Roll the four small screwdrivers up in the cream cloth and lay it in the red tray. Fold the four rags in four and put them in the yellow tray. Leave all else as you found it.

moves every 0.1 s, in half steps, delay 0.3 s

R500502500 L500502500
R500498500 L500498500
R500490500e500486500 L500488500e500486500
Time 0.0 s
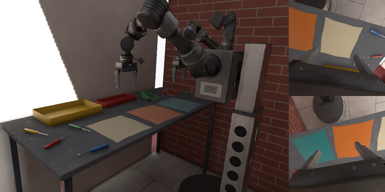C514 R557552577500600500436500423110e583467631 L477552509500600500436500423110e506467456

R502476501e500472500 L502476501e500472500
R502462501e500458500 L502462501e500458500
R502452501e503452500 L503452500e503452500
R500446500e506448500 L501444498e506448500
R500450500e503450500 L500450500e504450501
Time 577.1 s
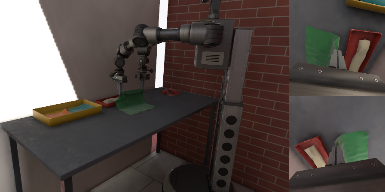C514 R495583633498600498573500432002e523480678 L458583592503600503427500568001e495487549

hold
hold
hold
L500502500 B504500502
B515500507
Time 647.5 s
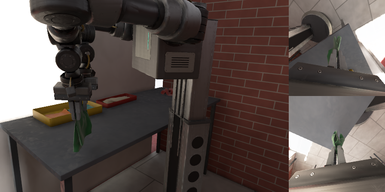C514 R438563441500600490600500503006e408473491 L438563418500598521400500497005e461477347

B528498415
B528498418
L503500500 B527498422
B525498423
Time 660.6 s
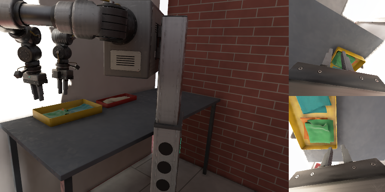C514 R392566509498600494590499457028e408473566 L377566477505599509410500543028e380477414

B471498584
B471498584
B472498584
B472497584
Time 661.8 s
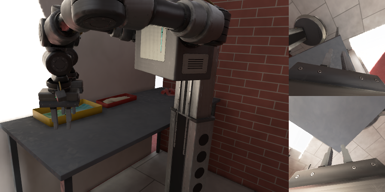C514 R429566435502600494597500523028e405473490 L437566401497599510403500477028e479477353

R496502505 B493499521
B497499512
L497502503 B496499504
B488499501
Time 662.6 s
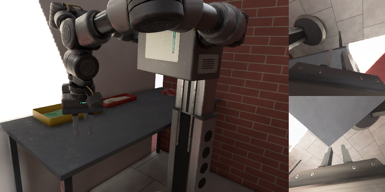C514 R443567425503600494593499536028e412473476 L456567392497599510407500463028e505477352

R502500504 B437500496
B433500497
B431500497
B432500497
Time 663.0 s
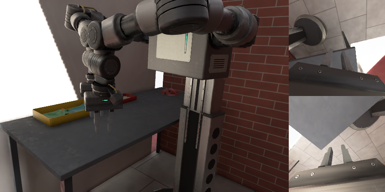C514 R458566435503600494593499537028e427473487 L471566403496599510407500463028e520477362

B435501498
B440501498
B448501498
B458501500
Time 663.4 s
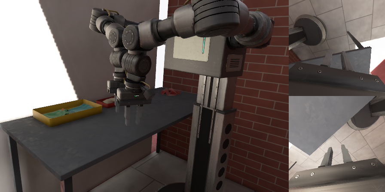C514 R481566452503600494593500537028e450473503 L494566419496599510407500463028e542477379

B470501500
B482501501
hold
B499501498
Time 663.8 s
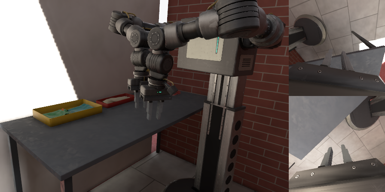C514 R499566466502600494593500536028e468473517 L512566433496599509407500463028e560477392

B502501492
B503501484
B504501477
B504500470
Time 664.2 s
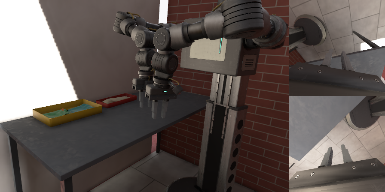C514 R502566469502600494593500536028e471473520 L515566436496599510407500464028e563477395

B505500464
R499504502 L499502502 B506500458
L499502502 B507500452
B508500446
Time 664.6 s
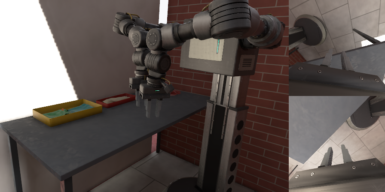C514 R497566475502600494596500529028e470473530 L507566442497599510404500471028e550477398

B509500441
R500500503 B509500436
B509500432
R500502503 L500502503 B510500427
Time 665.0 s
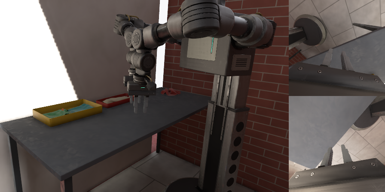C514 R489567487501600494598500517028e469473543 L495566452498599510402500482028e534477403

L500502503 B511500424
L500502503500502500500 B512500420
B513500416
B513499413
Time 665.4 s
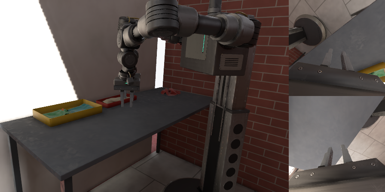C514 R480566508500600494600500498028e471473567 L479566473500599511400500502028e508477417

R500500500500502500500 B513499410
B513499409
R502500501 B513499408
R502502501 B513499408
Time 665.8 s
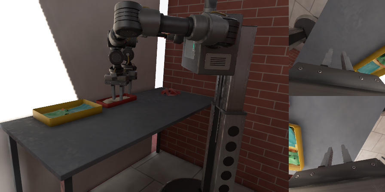C514 R474567534499600494597500475028e479473594 L466566500503599510403500525028e481477439

L500502500 B513499408
B513499410
B513499409
B513499410
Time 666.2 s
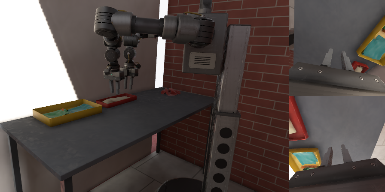C514 R476566565497600494587500450028e496473621 L459566534505599509413500549028e458477471

B513499414
B513499415
B512499419
B511499421
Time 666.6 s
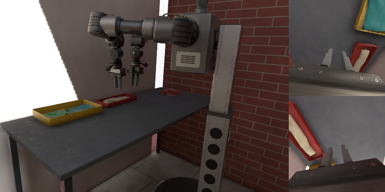C514 R485566593496600495572499430028e518473643 L460566568507599507428500570028e443477507

B511499426
B510500431
B510500436
B509500439
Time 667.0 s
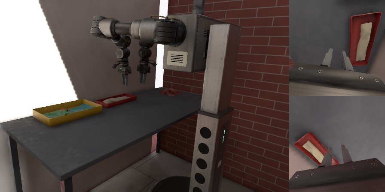C514 R499566617495600496553499415028e543473657 L469567598509599505446500584028e439477542

L500502497 B508500446
R498502499 B507500450
B506500458
L498500499 B506500463
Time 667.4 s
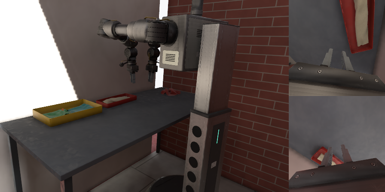C514 R514566633494600497537500407028e565473664 L481566620510599504463500593028e441477571

R500502497500498500500 B505500469
R498502499 L498502499500498500500 B504500476
B502500483
R498502499 L500502497 B502500490
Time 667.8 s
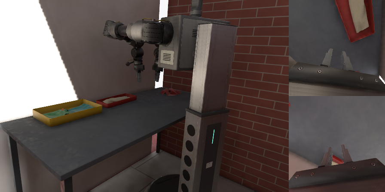C514 R526566642494600498524500403028e580473666 L492566633510599502475500597028e445477590

B501500495
hold
hold
hold
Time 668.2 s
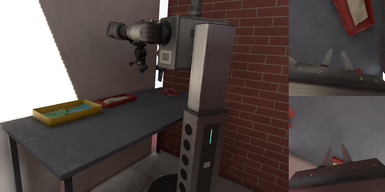C514 R531567645494600498520499402028e587473667 L497566638510599502480500598028e448477598

hold
R511504515500498500500 L503502497500498500500
R519506533501494498503 L505502494499494502500
R534508556501490498500 L508502491500490503500
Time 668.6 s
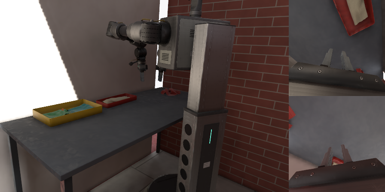C514 R531567645494600498519499402028e587473667 L497566638510599502480500598028e448477598

R543510569500488497500 L510502488500488503500
R550512577501486496500 L510502485499486502500
R548512579503486497500 L510502485497486503500
R548510579503486497500e543492511 L510502488499486504500
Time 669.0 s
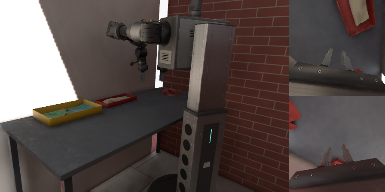C514 R536567653495600498524500403031e591473668 L498566637509600502476500597028e448477598

R550512577503488497504e540492508 L512502486500488503500e508486507
R550512577503488497500 L512500484499488502500
R550514577503488497500 L509500481497488503500
R547516577503490497500 L510502479499490504500
